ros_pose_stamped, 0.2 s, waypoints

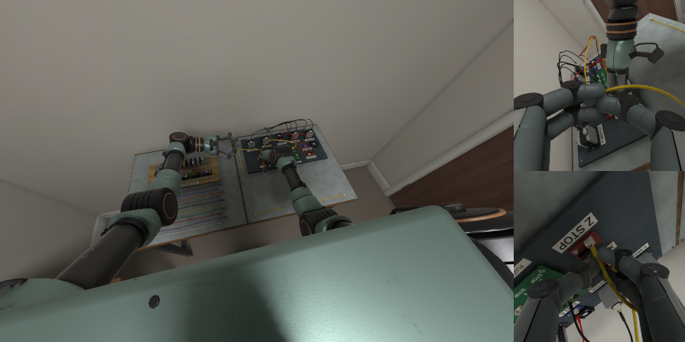R 620 -172 57, 53 14 -84, 44 80 41, 0, tips 0 -7 146, 12 6 148, -12 7 147. L 606 -39 218, 0 -95 -31, -77 20 -61, 0, tips 0 5 129, 12 -3 131, -12 -3 131. Base. Camera 120 -15 812, 50 -11 -86, -22 -98 0
right_pose: {position: {x: 0.6195, y: -0.1716, z: 0.0574}, orientation: {x: 0.282, y: 0.916, z: 0.150, w: 0.243}}
right_gripper: {position: 0.0000}
right_thumb: {thumb_x: 0.0000, thumb_y: -0.0067, thumb_z: 0.1461}
right_index: {index_x: 0.0115, index_y: 0.0064, index_z: 0.1478}
right_middle: {middle_x: -0.0115, middle_y: 0.0067, middle_z: 0.1466}
left_pose: {position: {x: 0.6061, y: -0.0387, z: 0.2181}, orientation: {x: 0.342, y: -0.734, z: 0.532, w: 0.249}}
left_gripper: {position: 0.0000}
left_thumb: {thumb_x: 0.0000, thumb_y: 0.0051, thumb_z: 0.1295}
left_index: {index_x: 0.0115, index_y: -0.0030, index_z: 0.1306}
left_middle: {middle_x: -0.0115, middle_y: -0.0034, middle_z: 0.1308}
base: {forward: 0.0000, left: 0.0000, turn_left: 0.000}

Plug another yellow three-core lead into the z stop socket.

right_pose: {position: {x: 0.6195, y: -0.1716, z: 0.0568}, orientation: {x: 0.282, y: 0.916, z: 0.150, w: 0.243}}
right_thumb: {thumb_x: 0.0000, thumb_y: -0.0018, thumb_z: 0.1457}
right_index: {index_x: 0.0115, index_y: 0.0061, index_z: 0.1462}
right_middle: {middle_x: -0.0115, middle_y: 0.0018, middle_z: 0.1466}
left_pose: {position: {x: 0.6064, y: -0.0387, z: 0.2178}, orientation: {x: 0.342, y: -0.734, z: 0.532, w: 0.249}}
left_gripper: {position: 0.0006}
left_thumb: {thumb_x: 0.0000, thumb_y: -0.0093, thumb_z: 0.1181}
left_index: {index_x: 0.0115, index_y: 0.0091, index_z: 0.1226}
left_middle: {middle_x: -0.0115, middle_y: 0.0088, middle_z: 0.1223}
